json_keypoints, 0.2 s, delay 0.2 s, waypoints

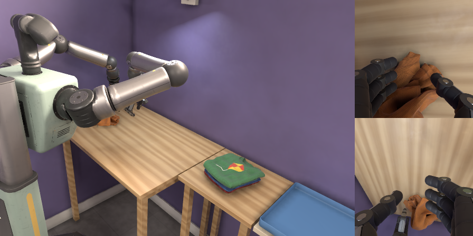R 511 -122 201, 26 23 -94, -95 23 -20, 35, tips 0 -27 145, 23 26 147, 0 25 147, -23 26 147. L 672 144 93, 13 5 -99, -44 -89 -11, 53, tips 0 36 145, 23 -34 147, 0 -34 147, -23 -34 147. Base. Camera -549 -923 788, 80 41 -43, 48 -87 6
{"right": {"points": [479.7, -149.9, 313.2, 536.6, -128.7, 206.2, 484.6, -115.8, 195.1], "thumb": [0.0, -27.1, 145.3], "index": [23.0, 26.1, 147.0], "middle": [0.0, 25.4, 147.0], "ring": [-23.0, 25.6, 146.7]}, "left": {"points": [656.5, 137.5, 211.6, 656.4, 111.3, 89.0, 688.5, 175.9, 96.6], "thumb": [0.0, 35.9, 145.4], "index": [23.0, -34.5, 146.8], "middle": [0.0, -34.4, 146.6], "ring": [-23.0, -34.5, 146.7]}, "base": [0.0, 0.0, 0.000]}

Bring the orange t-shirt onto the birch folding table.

{"right": {"points": [479.7, -149.2, 313.4, 536.5, -128.5, 206.2, 484.7, -115.7, 195.0], "thumb": [0.0, -27.2, 145.3], "index": [23.0, 25.4, 146.9], "middle": [0.0, 25.5, 147.0], "ring": [-23.0, 25.1, 146.6]}, "left": {"points": [669.3, 143.5, 188.9, 667.6, 114.1, 66.3, 700.7, 183.7, 73.6], "thumb": [0.0, 38.1, 145.3], "index": [23.0, -36.2, 146.8], "middle": [0.0, -36.9, 146.6], "ring": [-23.0, -36.2, 146.7]}, "base": [-0.2, -0.5, 0.000]}
